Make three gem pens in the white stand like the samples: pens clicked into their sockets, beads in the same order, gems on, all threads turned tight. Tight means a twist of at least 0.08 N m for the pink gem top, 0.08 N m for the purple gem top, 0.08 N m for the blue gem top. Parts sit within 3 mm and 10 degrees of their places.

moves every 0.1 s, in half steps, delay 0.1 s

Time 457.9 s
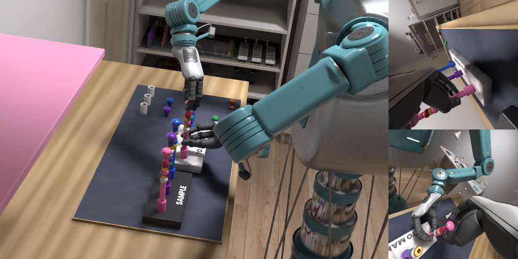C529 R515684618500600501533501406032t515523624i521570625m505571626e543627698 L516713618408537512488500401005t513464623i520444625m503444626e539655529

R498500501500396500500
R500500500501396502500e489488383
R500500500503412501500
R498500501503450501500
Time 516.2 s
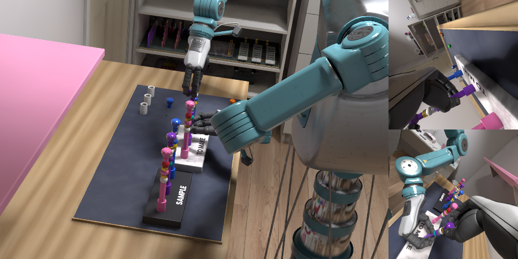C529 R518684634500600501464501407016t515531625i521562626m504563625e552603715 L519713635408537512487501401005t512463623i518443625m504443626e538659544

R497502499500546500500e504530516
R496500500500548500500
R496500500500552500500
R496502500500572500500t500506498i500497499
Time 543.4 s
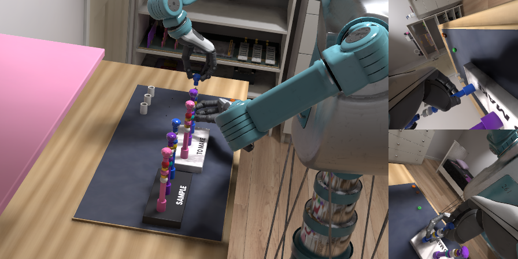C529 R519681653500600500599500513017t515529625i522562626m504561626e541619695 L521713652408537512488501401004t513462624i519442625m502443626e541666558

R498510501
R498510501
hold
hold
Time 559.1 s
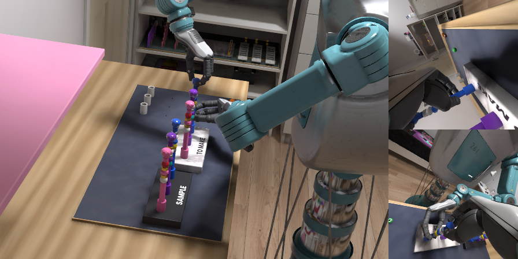C529 R520684652500600501568501427017t515530625i521563625m504561626e550620714 L521713652408537512488501401004t513462624i519442625m502443626e541666558

R497500499498612501500t500507498e556470568
R497500499497600499500i499496499e542454545
R497500499497580499500t500508498m501496498
R497500499500566500500
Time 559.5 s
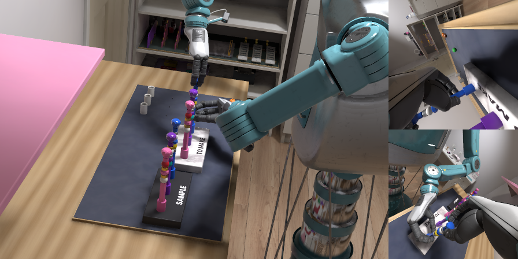C529 R520684652500600501496501400017t515530624i521563625m503561626e561613728 L521713652408537512488501401004t513462624i519442625m502443626e541666558

R497500499500562500500
R497500499498558501500e505462496 Le502500499
R497500499497554499500e505492502 Le502500499
R497500499499554498500
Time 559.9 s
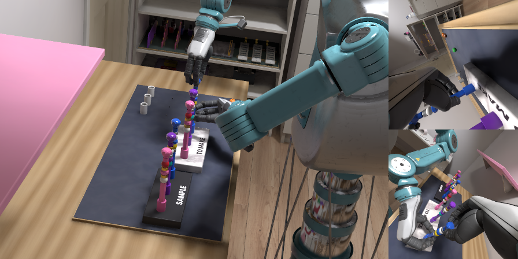C529 R520684652500600501453501412017t515530624i521563625m504561626e563604729 L521713652408537512488501401004t513462624i519442625m502443626e541666558

R497500499500556500500t500506499i500497500
R497502499500568500500m500497499
R496502500500588500500t501507498i500497499m500496499
R496500500501602502500t501508498e461538462
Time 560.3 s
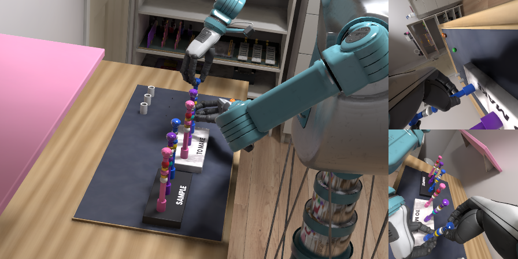C529 R520684652501600500421501439017t515530625i521562625m504561626e563609730 L521713652408537512488501401004t513462624i519442625m502443626e541666558

R496500500501610502500t501509498i500496499e443524441
R496500500499612503500i500496499
R494500502500614500500e438526413
R496500502500588500500
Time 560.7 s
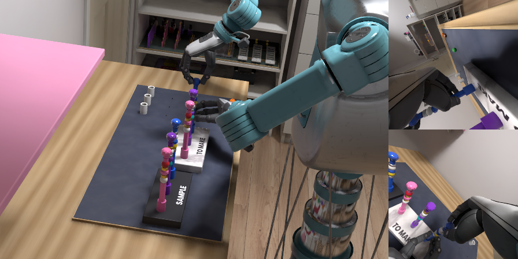C529 R519684651500600500401500511017t515530625i521562625m504561626e553616719 L521713652408537512488501401004t513462624i519442625m502443626e541666558

R498500501503546501500
hold
Rt502508498i500498499
Rt502507498
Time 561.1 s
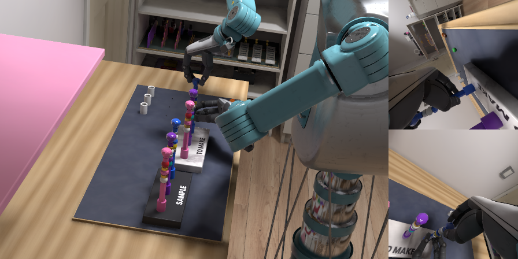C529 R519684652499600500413499550017t515530625i521562625m504561626e547619710 L521713652408537512488501401004t513462624i519442625m502443626e541666558

Rt501505499i500499500m500498499
R498500501500498500500t500502500i500499500m500499500
R498500501499488498500t499500500i499500500m500501500
R498502501499452498500t499499500i500501500m500502500
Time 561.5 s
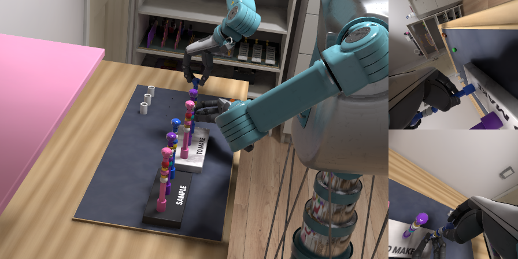C529 R519684652500600500413499549018t515529625i522562625m504561626e547619710 L521713652408537512488501401004t513462624i519442625m502443626e541666558

R500502500500414500500t500498500i500502500m500502500e543478569
R503502501500392500500t500498500i500503500m500503500
R503500501500386500500t500495500i500506500m500507500e564472577
R503500501499388498500t500495499i500506500m500508499
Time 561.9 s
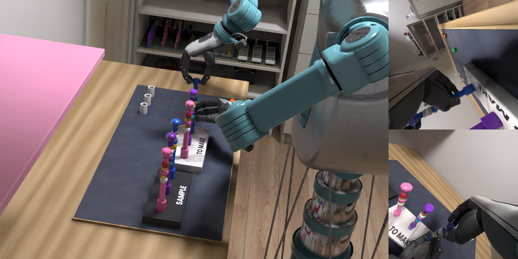C529 R519684652500600501400500499022t515526625i521564625m504563626e555616722 L521713652408537512488501401004t513462624i519442625m502443626e541666558

R502500499499392498500t500497499e537450532
R500500500497412499500
R498498501496436500500t500501500e504450494
R501500502497448499500
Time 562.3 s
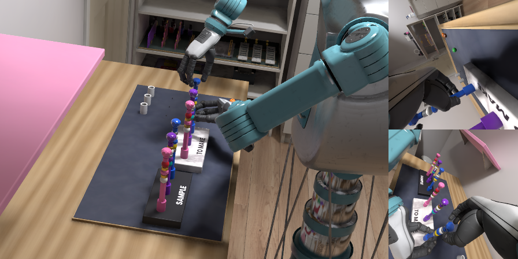C529 R520684652500600501427501431033t515522624i521570625m504571625e563607729 L521713652408537512488501401004t513462624i519442625m502443626e541666558

R499500503500450500500m500499500e493478488 Le501498502
R496502502501450502500e496522502
R497500499500444500500e502560516
R501500502500438500500e497580510
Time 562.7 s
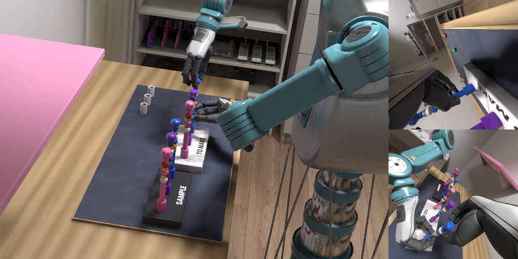C529 R519684652500600501457500410032t515523624i521570625m504570625e562603728 L521713652408537512488501401004t513462624i519442625m502443626e541665558

R501500502500434500500
R501502502500420500500
R500500500500402500500
R500500500500390500500
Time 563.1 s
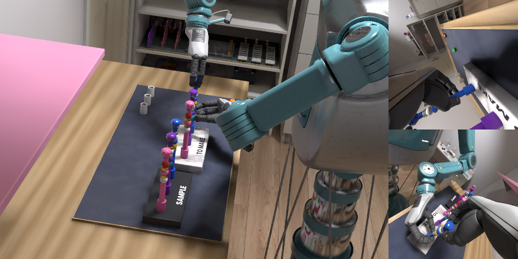C529 R519684652500600501505501400032t515523624i521570625m504570625e560617727 L521713652408537512488501401004t513462624i519442625m502443626e541665558

R498500501500388500500
R498502501500388500500e442508411
R499502503502388499500
R499502503503386501500e456486408
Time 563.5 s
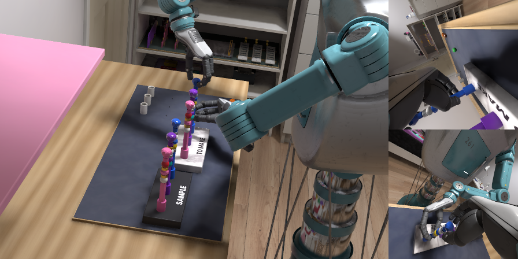C529 R519684652500600499575499434032t515523624i521570625m504570625e549622712 L521713652408537512488501401004t513462624i519442625m502443626e541666558

R497500503503386501500
R494500502503388501500e475482424
R496502502503392501500
R496500502503424501500
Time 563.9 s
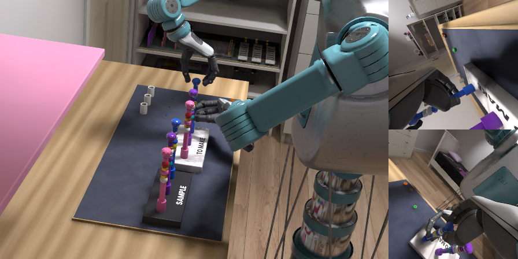C529 R519684652501600499600499509032t515523624i521570625m504570625e541620695 L521713652408537512488501401004t513462624i519442625m502443626e541666558

R498500501501466502500
hold
hold
Rt500502500i500499500m500499500
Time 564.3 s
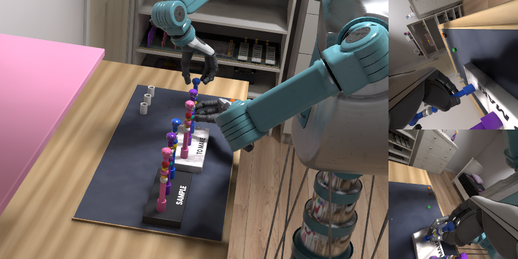C529 R519684652500600500591500542032t515523624i521570625m504570625e540619690 L521713652408537512488501401004t513462624i519442625m502443626e541666558

Rt500505500i500495500m500495500
hold
Rt500505500i500495500m500495500
Rt500504500i500495500m500495500
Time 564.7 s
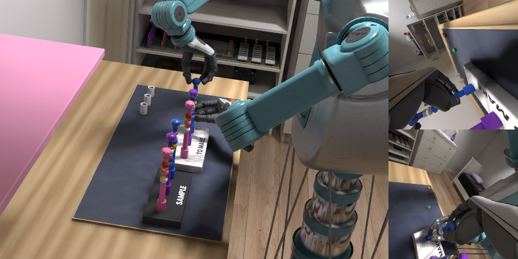C529 R519684652500600500591500542023t515528624i521566625m504566625e540619690 L521713652408537512488501401004t513462624i519442625m502443626e541666558

Rt500504500i500495500m500495500
Rt500501500i500497500m500495500
Ri500499500m500499500
Rt501505499i500497499
Rt501509498i499494498m500499499
R498500501500504500500m500498499
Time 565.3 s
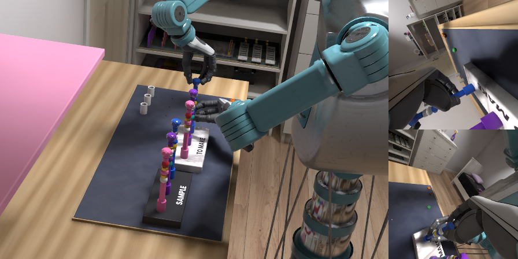C529 R519684652500600500591500542017t515530625i522563626m504562626e540619691 L521713652408537512488501401004t513462624i519442625m502443626e541666558

R500502500500536500500t501509498m500497499
R500502500500580500500t501506499i500495499e507506534
R500500500500606500500
R500500500500612500500t501507498e526506574
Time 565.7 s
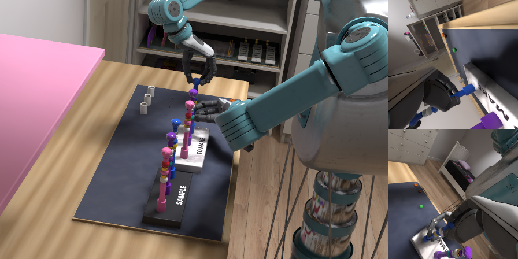C529 R519684652500600500600500506016t515530625i521563626m504561625e541619694 L521713652408537512488501401004t513462624i519442625m502443626e541666558

R500502500498612501500
R500502500498612501500t501508498i499494498e541498589
R500502500499612498500
R499500498499612498500e554488584
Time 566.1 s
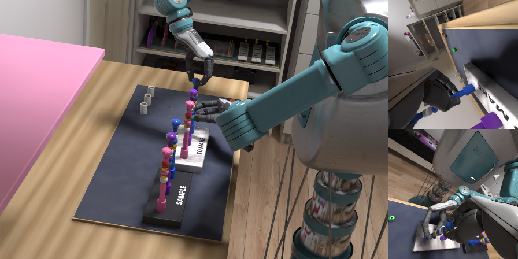C529 R520684652499600501572501431016t515531624i521562626m504561625e548620711 L521713652408537512488501401004t513462624i519442625m502443626e541666558

R499500498498612501500
R497502499498612501500e555468564
R497502499498596501500
R497500499498576501500e523452519
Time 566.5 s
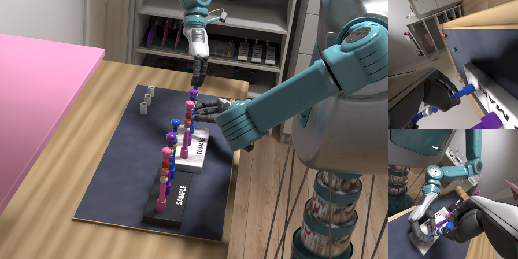C529 R520684652500600501501501400016t515530624i521562625m504561625e559616726 L521713652408537512488501401004t513462624i519442625m502443626e541666558

R497500499500564500500
R497502499500560500500
R497502499497558499500e507478501
R498500501497556499500
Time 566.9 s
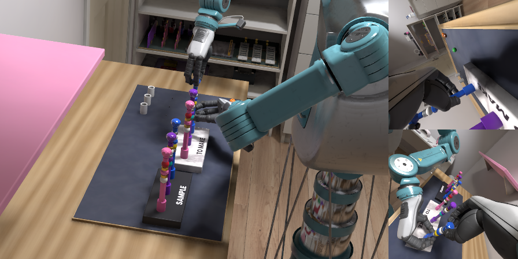C529 R520684652500600501456501410016t515530625i521562625m504561625e563605729 L521713652408537512488501401004t513462624i519442625m502443626e541666558

R498502501500556500500
R497502499500558500500
R497502499500576500500
R496500500500594500500
